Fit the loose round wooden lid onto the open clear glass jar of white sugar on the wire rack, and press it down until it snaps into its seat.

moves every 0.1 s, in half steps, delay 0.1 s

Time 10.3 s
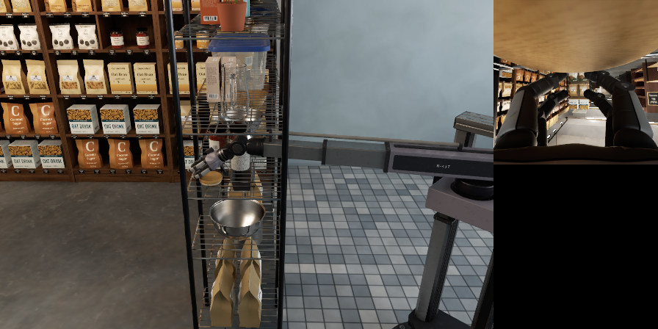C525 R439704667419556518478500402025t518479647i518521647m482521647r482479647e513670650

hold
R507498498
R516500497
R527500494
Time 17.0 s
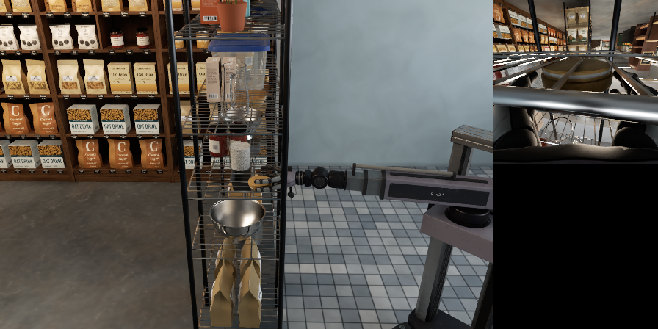C525 R510706652403510522478500402106t518439646i518561647m482562647r482438647e594699633

R496500501t500508500i500488500m500489500r500511500
Rt500504500i500488500m500488500r500512500
Rt500492500i500501500m500488500r500512500
Rm500488500r500512500
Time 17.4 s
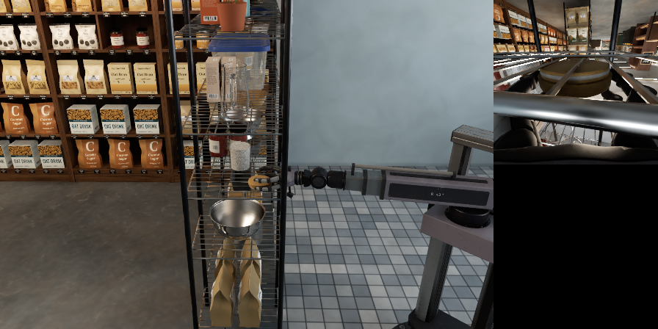C525 R510706652403510522478500402095t518442646i518554646m482547647r482453647e594699633

Rm500488500r500512500
Ri500501500m500488500r500512500
Rm500488500r500512500
Rt500517501i500487501m500491499r500509499
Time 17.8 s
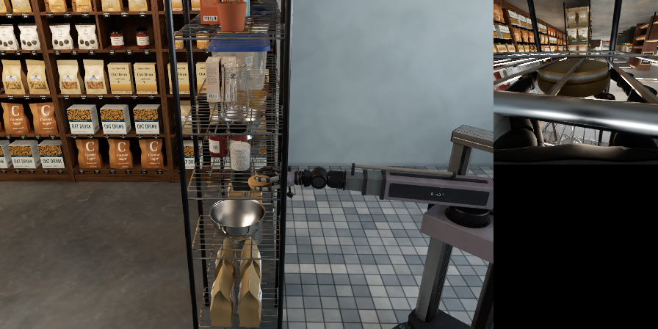C525 R510706652403510522478500402104t518436646i518556647m482533647r482467647e594699633

Rt500535499i500463497m500472491r500528491
Rt500511500i500497500m500498500r500502500
Rt500517499i500478499m500486496r500514496
Rt500531497i500454493m500477490r500523490
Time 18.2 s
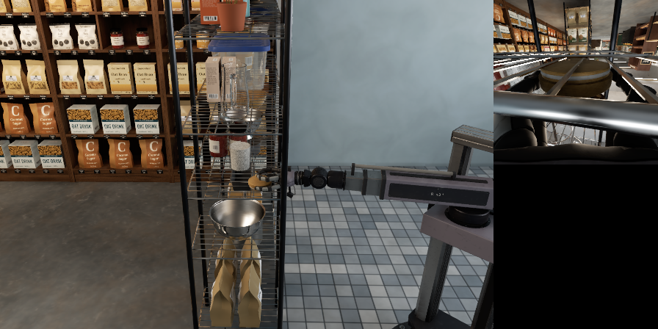C525 R510706652403511522478500402093t518447647i518556646m482520644r482480644e594699633

Rt500543492i500435482m500460476r500540476
Rm500469481r500531481
Rt500546490i500433478m500474484r500526484
Ri500434478
Ri500436480
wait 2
R500498500
R500488500e500488500
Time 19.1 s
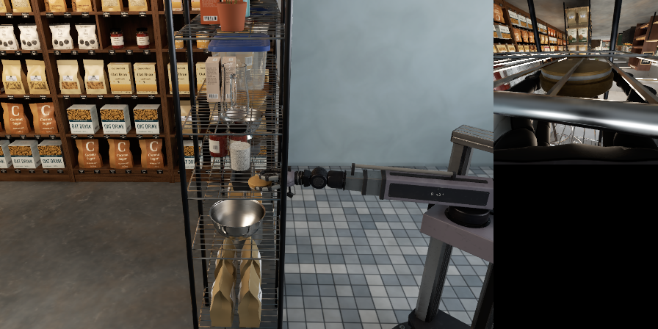C525 R510706652403510522478500402090t518448646i518555646m482505639r482495639e594699633

R500474500e500474500
R500462500e500462500
R500452500e500458500
R500444500e500456500
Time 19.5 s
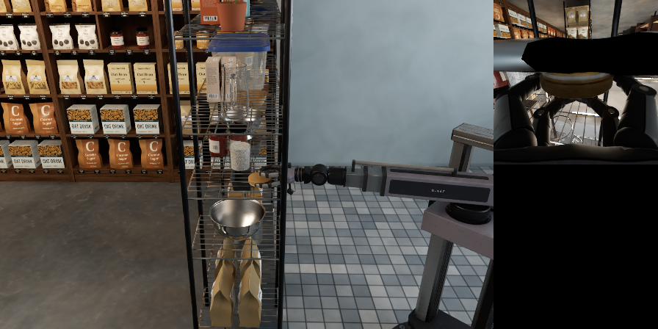C525 R510699652403510522478500402090t518448646i518555646m482505639r482495639e594692633

R500444500e500456500
R500448500e500456500
R500452500e500456500
R500452500e500458500
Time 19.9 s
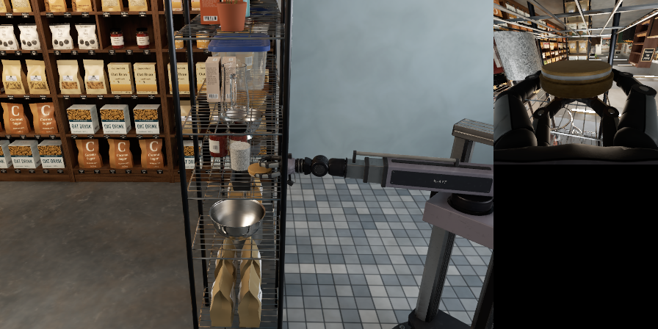C525 R510688652403509522478500402090t518448646i518555646m482505639r482495639e594682633

R500450500e500456500
R500450500e500456500
R500452500e500458500
R500452500e500458500
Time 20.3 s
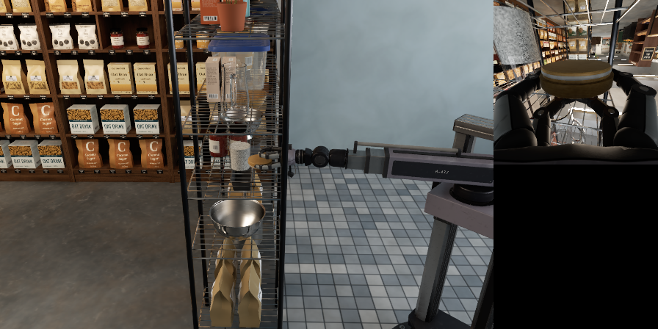C525 R510678652403509522478500402090t518448646i518555646m482505639r482495639e594672633

R500452500e500458500
R500454500e500456500
R500464500e500456500
R500478500e500472500
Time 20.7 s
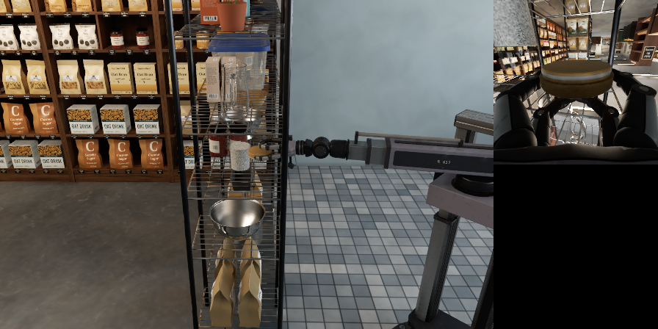C525 R510669652403509522478500402090t518448646i518555646m482505639r482495639e594662633

hold
hold
R492494512501502504500
R480486529502504507500
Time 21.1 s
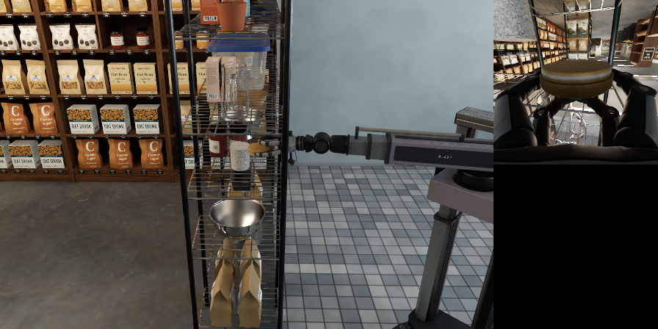C525 R510667652403510522478500402090t518448646i518555646m482505639r482495639e593661633

R469484547502504507500
R463484560502506507500
R458488575502508507500
R454496586501510503500
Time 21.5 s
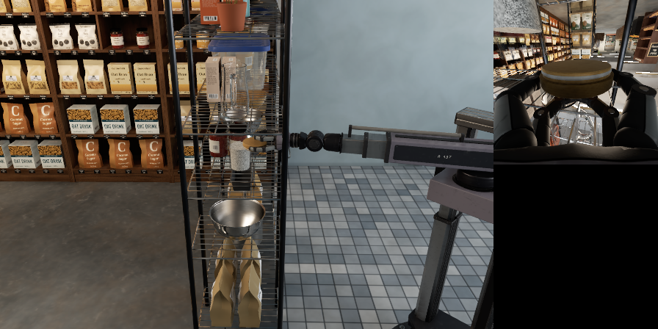C525 R503664663404505526474500403090t518448646i518555646m482505639r482495639e585661642

R454500595500510500500
R456500593500510500500
R466500584500508500500
R470500575500508500500
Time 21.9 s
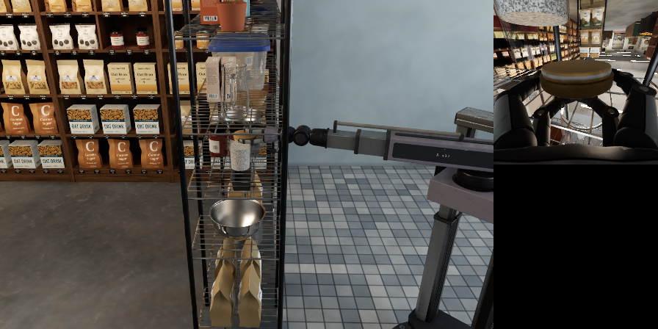C525 R492663683406504533467500406090t518448646i518555646m482505639r482495639e573661655

R479500561500506500500
R486500544500504500500
R494498527
R495500515500502500500
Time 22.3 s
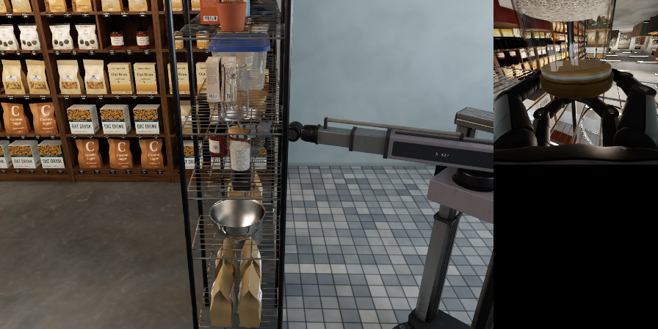C525 R488663694407504537463500407090t518448646i518555646m482505639r482495639e568661663

R498500506
hold
hold
hold
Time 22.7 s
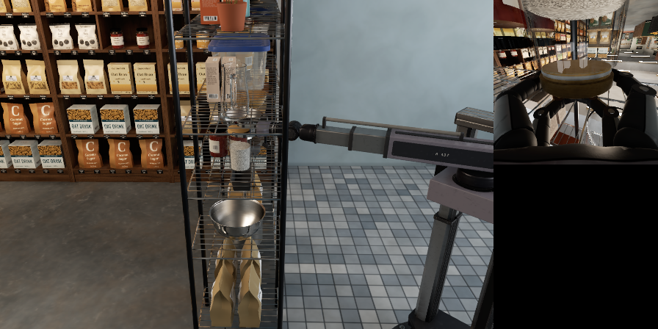C525 R488663695407504537463500407090t518448646i518555646m482505639r482495639e568661663

hold
R504500499
R507502498
hold
R502504501499500497500
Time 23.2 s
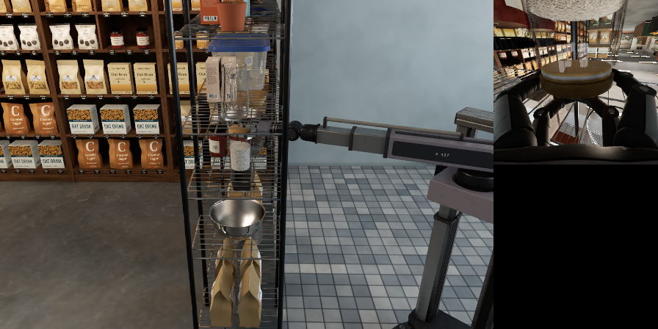C525 R489663695407505537463500407090t518448646i518555646m482505639r482495639e569661663

R500508500
R500510500497500495500
R498512499497500495500
R497510501497500495500
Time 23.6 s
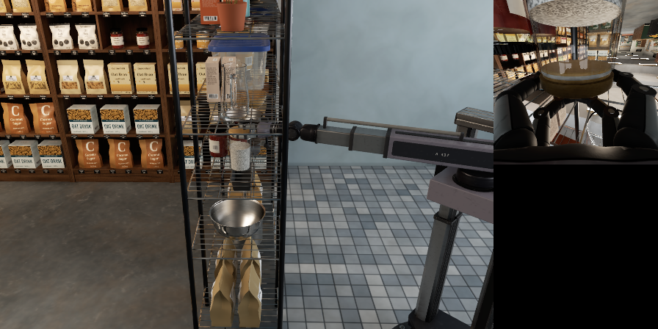C525 R489666695407508537463500407090t518448646i518555646m482505639r482495639e569661663

R499510502499500496500
R500510500499500496500
R500510500497500495500
R500512500497500495500
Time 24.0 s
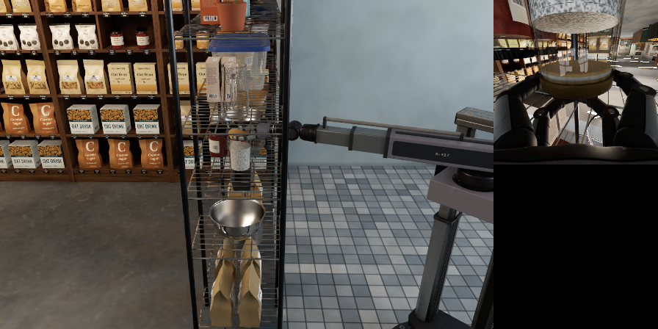C525 R488667695408511537463500407090t518448646i518555646m482505639r482495639e568661663

R500514500
R500514500499500496500
Rt501547489m500474482r500526482
R500512500499500496500
hold
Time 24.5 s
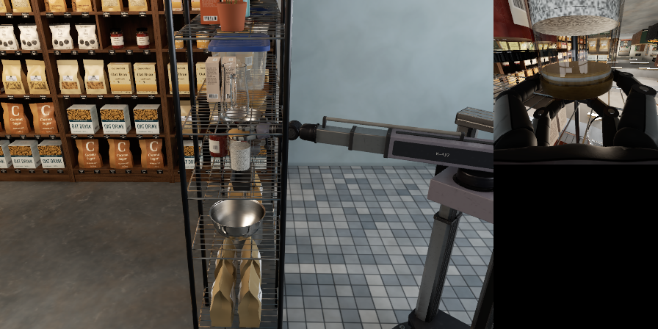C525 R488668695408512537463499407090t517448646i518555646m482505639r482495639e568661664

hold
R500508500t501525498i500464497m500486492r500514492
R501506498501500498500t501500500i500500501m500499500r500501500
R501504498t500499500i500501500m500501500r500499500
Rt500498500i500501500m500501500r500499500
R500498500500500500500t500499500i500501500m500501500r500499500
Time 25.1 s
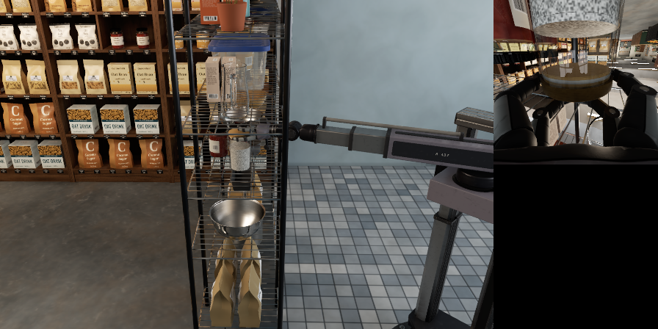C525 R488668695408512537463500407096t517445646i518558646m482507640r482493640e568661663

R500498500t500498500i500502500m500502500r500498500
Rt501494500i500508500m500516503r500484503
Rt501490500i500513500m500531505r500469505
R505500497t501487501i500514500m500541506r500459506
R512500495t501488501m500544504r500456504
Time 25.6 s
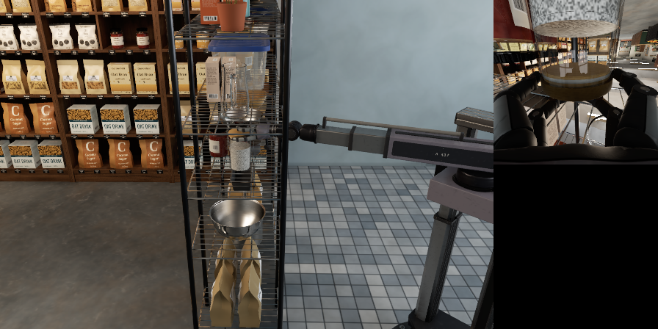C525 R489668695408512537463500407114t518437646i518568647m482527645r482473645e569661663

R526500491m500537501r500463501
R538500487t500494499
R551498478t500497499
R563500473t500498500m500504499r500496499
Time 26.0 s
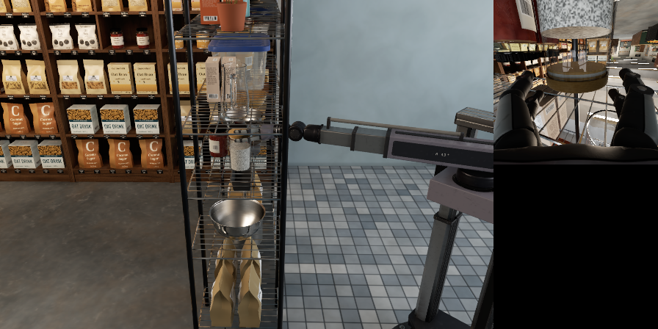C525 R495668693408512537463500407126t518426647i518574646m482569647r482431647e576661660

R574500471t500500501
R577500469t500502500
R572500470t500503500
R563500473t500503500
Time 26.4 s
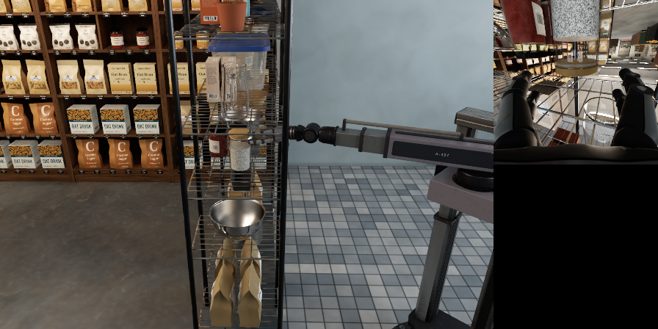C525 R511668686408512537463500407126t518427647i518574646m482571647r482429647e593661654

R553500479
R541500483
R526500489i500498500
R516500495i500497500
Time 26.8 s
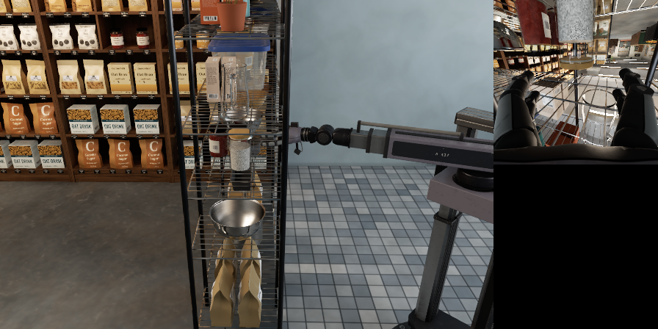C525 R522668682408512537463500407126t518428647i518574647m482571647r482429647e602661650

R507500498
hold
hold
hold
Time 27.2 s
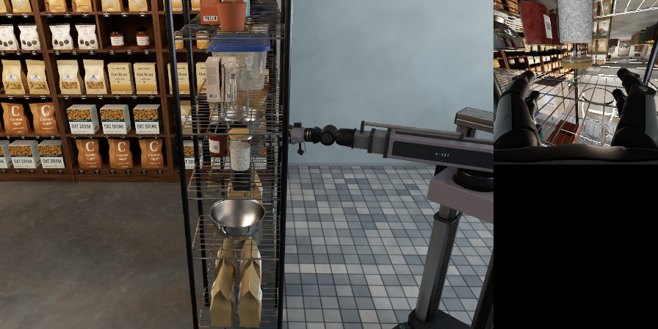C525 R523668681408512537463500407126t518429647i518571647m482571647r482429647e603661649

hold
hold
hold
hold
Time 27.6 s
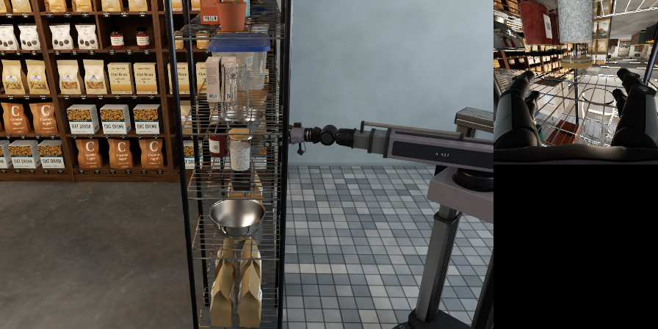C525 R523668681408512537463500407126t518429647i518571647m482571647r482429647e603661649

hold
hold
hold
hold
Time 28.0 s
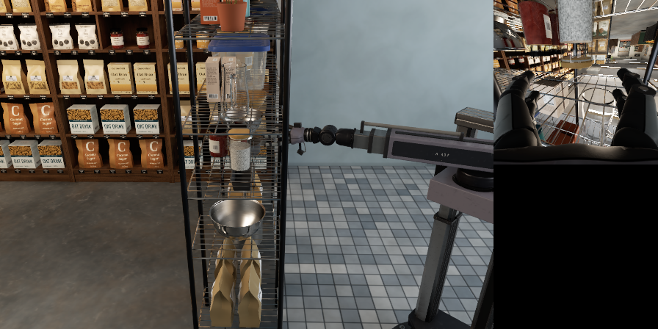C525 R523668681408512537463500407126t518429647i518571647m482571647r482429647e603661649

done
